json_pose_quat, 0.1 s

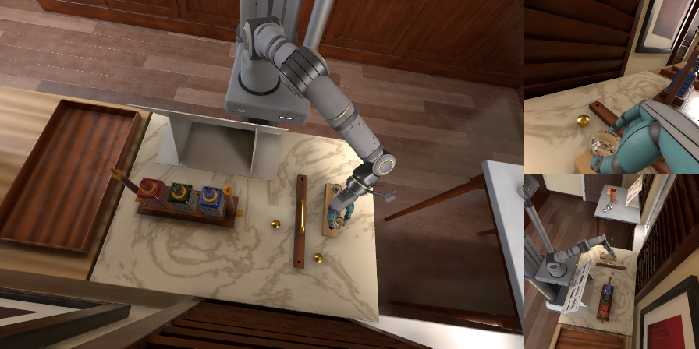R 514 309 83, 48 21 -85, 41 -91 0, 19, tips 13 17 104, 13 60 105, 5 37 58. Base. Camera 705 44 802, -39 2 -92, -13 99 8
{"arm": {"position": [0.514, 0.309, 0.083], "rotation": [0.056, -0.941, -0.200, -0.269], "gripper": 0.019, "thumb": [0.013, 0.017, 0.104], "index": [0.013, 0.060, 0.105], "middle": [0.005, 0.037, 0.058]}, "base": [0.000, 0.000, 0.000]}

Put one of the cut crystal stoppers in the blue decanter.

{"arm": {"position": [0.514, 0.309, 0.085], "gripper": 0.004, "thumb": [0.014, 0.033, 0.101], "index": [0.015, 0.044, 0.101], "middle": [0.005, 0.037, 0.056]}}
